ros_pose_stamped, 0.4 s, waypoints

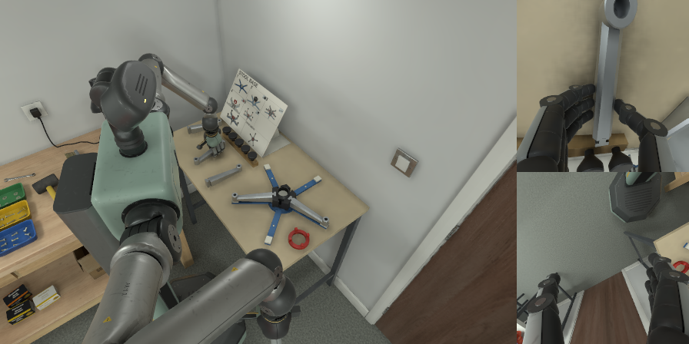R 307 -411 327, 0 0 -100, 10 100 0, 126, tips 0 -75 145, 23 74 147, 0 74 147, -23 74 147. L 266 578 28, -1 24 -97, -52 83 21, 26, tips 0 24 146, 23 -20 147, 0 -20 147, -23 -21 147. Base. Camera 226 -628 1165, 15 65 -74, 97 -23 -1
right_pose: {position: {x: 0.3069, y: -0.4106, z: 0.3274}, orientation: {x: -0.049, y: -0.999, z: -0.001, w: 0.001}}
right_gripper: {position: 0.1261}
right_thumb: {thumb_x: 0.0000, thumb_y: -0.0753, thumb_z: 0.1451}
right_index: {index_x: 0.0230, index_y: 0.0736, index_z: 0.1467}
right_middle: {middle_x: 0.0000, middle_y: 0.0736, middle_z: 0.1467}
right_ring: {ring_x: -0.0230, ring_y: 0.0736, ring_z: 0.1467}
left_pose: {position: {x: 0.2656, y: 0.5783, z: 0.0284}, orientation: {x: -0.270, y: 0.955, z: 0.118, w: 0.028}}
left_gripper: {position: 0.0262}
left_thumb: {thumb_x: 0.0000, thumb_y: 0.0239, thumb_z: 0.1457}
left_index: {index_x: 0.0230, index_y: -0.0195, index_z: 0.1467}
left_middle: {middle_x: 0.0000, middle_y: -0.0200, middle_z: 0.1467}
left_ring: {ring_x: -0.0230, ring_y: -0.0207, ring_z: 0.1474}
base: {forward: 0.0000, left: 0.0000, turn_left: 0.000}

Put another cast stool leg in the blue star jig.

right_pose: {position: {x: 0.3074, y: -0.4102, z: 0.3274}, orientation: {x: -0.049, y: -0.999, z: -0.001, w: 0.001}}
left_pose: {position: {x: 0.2657, y: 0.5784, z: 0.0462}, orientation: {x: -0.270, y: 0.955, z: 0.118, w: 0.028}}
left_gripper: {position: 0.0083}
left_thumb: {thumb_x: 0.0000, thumb_y: -0.0069, thumb_z: 0.1306}
left_index: {index_x: 0.0230, index_y: -0.0051, index_z: 0.1413}
left_middle: {middle_x: 0.0000, middle_y: -0.0056, middle_z: 0.1412}
left_ring: {ring_x: -0.0230, ring_y: -0.0033, ring_z: 0.1411}
